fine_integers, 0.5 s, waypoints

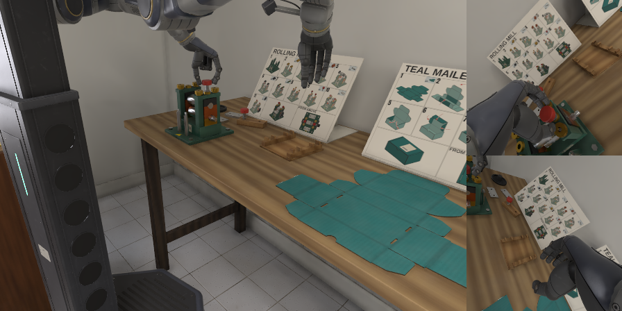R 375 -374 248, 0 0 -100, 94 35 0, 44, tips 15 17 124, 22 76 126, 4 76 126, -13 76 121, -27 78 109. L 408 -15 199, -1 0 -100, -92 40 1, 37, tips 15 -21 124, 24 -73 126, 7 -73 125, -10 -40 66, -21 -40 59. Base. Camera -405 -717 411, 74 54 -41, 59 -81 0
37482,-37357,24766,17916,25788,-9,4361,1502,1748,12419,2152,7604,12568,413,7613,12573,-1267,7629,12121,-2735,7828,10897,40819,-1539,19882,17137,-26276,-64,3689,1511,-2103,12440,2380,-7291,12586,665,-7295,12513,-1015,-3984,6617,-2138,-3952,5945,0,0,0

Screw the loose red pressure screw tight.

37495,-37440,24669,17908,25794,-3,4356,1519,1730,12417,2148,7665,12564,417,7618,12569,-1264,7634,12117,-2741,7843,10896,40907,-1673,19845,24174,-20094,66,3662,1521,-2092,12442,2401,-7238,12582,662,-7260,12508,-1021,-3974,6617,-2105,-3957,5950,-2,-2,0
